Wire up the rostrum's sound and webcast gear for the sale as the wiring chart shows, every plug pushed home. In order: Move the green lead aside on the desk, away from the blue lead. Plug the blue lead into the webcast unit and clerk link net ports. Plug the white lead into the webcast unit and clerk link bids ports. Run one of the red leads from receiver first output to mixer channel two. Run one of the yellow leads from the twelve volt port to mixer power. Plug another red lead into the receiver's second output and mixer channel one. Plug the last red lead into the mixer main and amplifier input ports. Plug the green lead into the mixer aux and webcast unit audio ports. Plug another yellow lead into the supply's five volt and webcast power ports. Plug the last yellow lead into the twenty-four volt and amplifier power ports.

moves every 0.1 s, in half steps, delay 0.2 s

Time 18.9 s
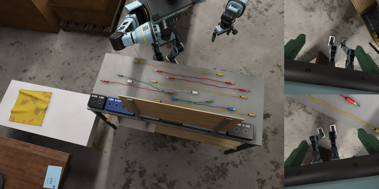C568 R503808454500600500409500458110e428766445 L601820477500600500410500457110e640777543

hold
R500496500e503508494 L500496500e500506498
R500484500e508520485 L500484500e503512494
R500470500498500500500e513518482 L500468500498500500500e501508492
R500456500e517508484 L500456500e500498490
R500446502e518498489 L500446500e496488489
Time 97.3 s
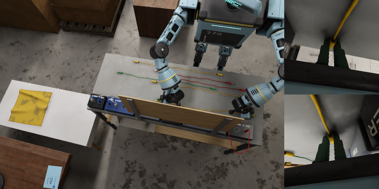C568 R485855371440579512480500402011e492771425 L644854341561579489517500598011e668770379

R507472507483514481500 L487458506492486525500
R511462510479516477500 L477442507490486529500
R511456510478518474500 L467438507489484531500
R511456510478518474500 L460442508491484531500e535466509
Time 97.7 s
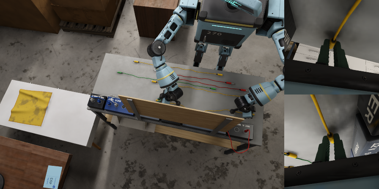C568 R486852372447585509474494404011e486768429 L643850342552585490511505599011e674767380

R511458508480518475500 L455446503491484531500e529470508
R511456506480516475500e459474544 L449450500489484531500e523478508
R511458506478516474500 L443458499489484533500e516488504
R510454503478518474500 L442460497489484533500e512488504
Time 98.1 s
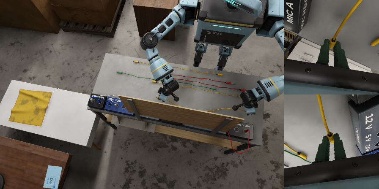C568 R488842374465594500460484410011e476762439 L635838343533594488498514599011e682759382

R508456501480518475500 L438466497489484531500
R509456497479516477500 L436472496489486531500
R505454493477516476500 L432476494489486533500
R503456490478518474500 L432480492491484533500
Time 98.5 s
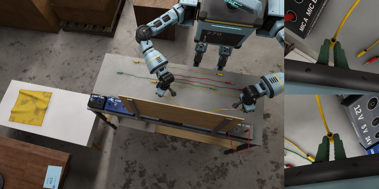C568 R491833375482597487446479419011e468759449 L622829343512598483482519596011e685757382

R499462482478518474500 L431484491491484531500
R494468473478516474500 L429488491489484531500
R489478466478516474500 L429490489489484533500e486508496
R486486459478516474500 L429492489489484533500
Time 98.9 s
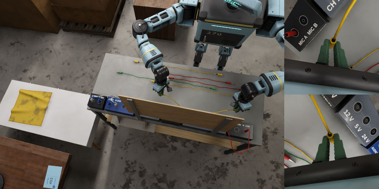C568 R491824373496596472432477430011e463758458 L608825342491597476467520592011e684759382

R484496457478516474500 L429492487489486531500
R482504457477518476500 L429496487489486531500
R484508457477518476500 L429498485489484533500
R484512457478518474500e500518502 L430500483489484533500
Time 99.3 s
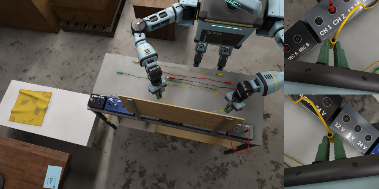C568 R488820364510589456420481443011e461761462 L592823340473590466452518586011e680761381

R486520459478516474500 L432506480489484531500
R488524462477516476500 L433512476489484531500
R491532466477518476500 L437522474489484533500
R493532469477518476500 L444528471489484533500e471556502
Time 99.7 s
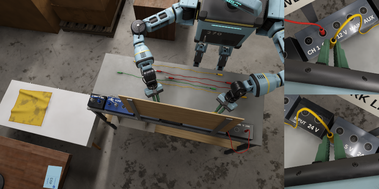C568 R485823355518578440411488457011e461766463 L577823336458579455439511578011e675768380

R494530475481514479500 L460532470490486527500
R495526479484510483500 L474534474491490521500
R496516485489506490500 L487526480
R499512492 L496518489497498504500
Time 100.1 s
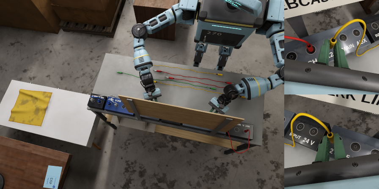C568 R483830349522565427405498469011e461773463 L565829330447565445429502570011e668779380

L499508494
L500504500
R500502502
hold
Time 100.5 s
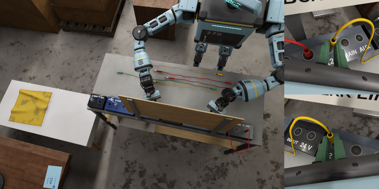C568 R483832346523560423404500471011e462776462 L563833327445560442427500569011e666784381

hold
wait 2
R498500500 L500502498
R494506499 L499508496
R490514497 L497514493500500498500
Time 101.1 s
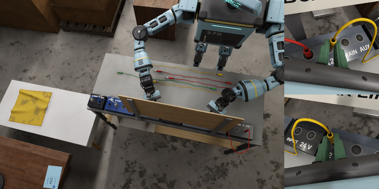C568 R483832347523560423404500471011e462776462 L563833328445561442427500569011e666784381

R494514497 L497514493
R498510500 L498512498
R500510500 L502512500
R500512500 L502510500
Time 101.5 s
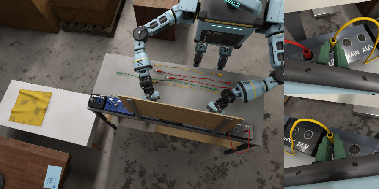C568 R481835346523560424404500471011e462778462 L563835326446561442427500569011e665785381

R500512500 L500510500
R500512500 L500514500
hold
hold
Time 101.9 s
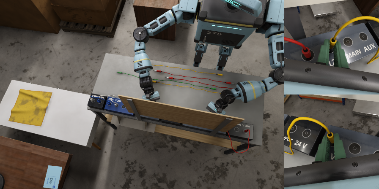C568 R481837346523560423404500471011e463779462 L563837326445561442427500569011e665787382

hold
hold
hold
hold
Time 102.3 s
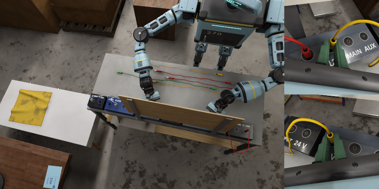C568 R481837346523559423404500471011e463779462 L563837326445560442427501569011e665787382

R500514500 L500516500
R500522500 L500522500
R500528500504500501500 L500528500
R500532500 L500532500
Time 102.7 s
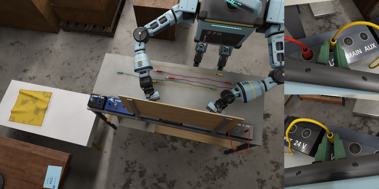C568 R481837346523559423404500471011e463780461 L563838326445560442427501569011e665788382

L500532500
L502524500
R500514502 L502516500
R500506502e498488498 L500508500e497486495
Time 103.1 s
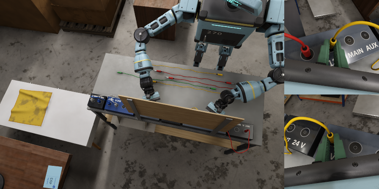C568 R481839346523559422404500472011e464781461 L563839326445559441427501569011e664789383

R500500502 L500502500
R500498502 L502498500
hold
R500496502
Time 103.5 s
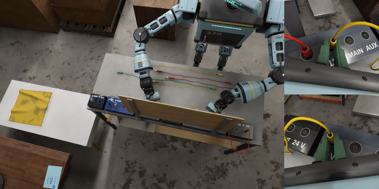C568 R481839346523560423404500472011e463780461 L563839326445560442427501569011e664788382

hold
hold
R500498500500500500514 L500500500500500500514
R500500500
L500502500
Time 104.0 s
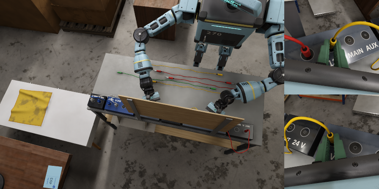C568 R481839346523561424404500471011e463779461 L563839326446561442427500569011e664787382

hold
R498502502 L502502502
R497498506 L503498505
R498494512 L507494509
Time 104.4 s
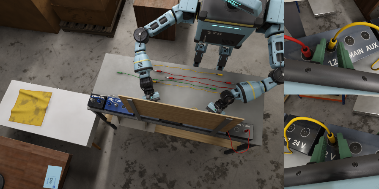C568 R481839346523561424404500471025e463779461 L563839326446561442427500569025e664787382

R497490518502500500500 L512490516
R497484532507496507500 L522484528503504492500
R495478548512492514500 L530478541507508483500
R497478558517490519500 L533478548508512475500
